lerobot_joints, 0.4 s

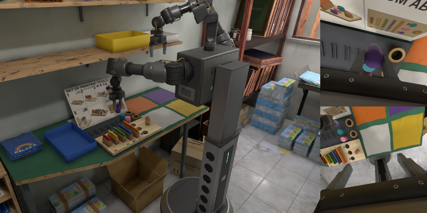R joints 153 -8 -134 96 -26 57 -158, 457 6 490, 0 0 -100, 0 -100 0, 110. L joints 87 22 -114 66 -66 7 -43, 617 258 101, 0 0 -100, 2 -100 0, 39. Torso joints 821. Base. Camera -699 1100 895, 64 -62 -46, -69 -72 2
{"right_j1.pos": 153.1, "right_j2.pos": -8.0, "right_j3.pos": -134.3, "right_j4.pos": 95.5, "right_j5.pos": -25.9, "right_j6.pos": 57.2, "right_j7.pos": -157.6, "right_grip.pos": 100, "left_j1.pos": 87.2, "left_j2.pos": 21.8, "left_j3.pos": -113.7, "left_j4.pos": 65.8, "left_j5.pos": -66.1, "left_j6.pos": 7.4, "left_j7.pos": -42.6, "left_grip.pos": 35, "t1.pos": 820.6, "forward.pos": 0.0, "left.pos": 0.0, "turn_left.pos": 0.0}

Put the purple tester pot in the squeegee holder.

{"right_j1.pos": 153.2, "right_j2.pos": -8.0, "right_j3.pos": -134.3, "right_j4.pos": 95.4, "right_j5.pos": -25.9, "right_j6.pos": 57.3, "right_j7.pos": -157.6, "right_grip.pos": 100, "left_j1.pos": 90.0, "left_j2.pos": 29.1, "left_j3.pos": -112.0, "left_j4.pos": 85.4, "left_j5.pos": -68.0, "left_j6.pos": 1.8, "left_j7.pos": -32.2, "left_grip.pos": 30, "t1.pos": 819.6, "forward.pos": 0.0, "left.pos": 0.0, "turn_left.pos": 0.0}
